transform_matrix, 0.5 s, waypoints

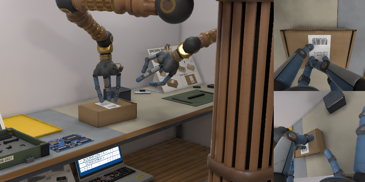R 677 -55 1005, 67 42 -61, -52 -33 -79, 50, tips 0 -35 179, 140 0 163, 0 35 179, -146 0 157. L 708 158 918, -9 -2 -100, -82 57 6, 0, tips 0 -26 161, 32 -5 189, -1 -35 190, -32 -4 190. Base. Camera -1044 1094 1412, 82 -52 -23, -53 -85 1
right matrix: 0.532 -0.518 0.670 0.677 -0.847 -0.327 0.420 -0.055 0.002 -0.791 -0.612 1.005; gripper: 0.050; thumb: 0.000 -0.035 0.179; index: 0.140 0.000 0.163; middle: 0.000 0.035 0.179; ring: -0.146 0.000 0.157
left matrix: -0.566 -0.819 -0.089 0.708 -0.822 0.570 -0.017 0.158 0.064 0.063 -0.996 0.918; gripper: 0.000; thumb: 0.000 -0.026 0.161; index: 0.032 -0.005 0.189; middle: -0.001 -0.035 0.190; ring: -0.032 -0.004 0.190
base: 0.000 0.000 0.000

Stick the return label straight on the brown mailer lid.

right matrix: 0.532 -0.518 0.670 0.676 -0.847 -0.326 0.420 -0.055 0.001 -0.791 -0.612 1.004; thumb: 0.000 -0.034 0.178; index: 0.145 0.000 0.158; middle: 0.000 0.034 0.179
left matrix: -0.567 -0.819 -0.092 0.730 -0.821 0.570 -0.018 0.162 0.067 0.066 -0.996 0.908; thumb: 0.000 -0.029 0.159; index: 0.033 -0.005 0.189; middle: -0.001 -0.032 0.189; ring: -0.032 -0.003 0.190
base: 0.000 0.001 0.000
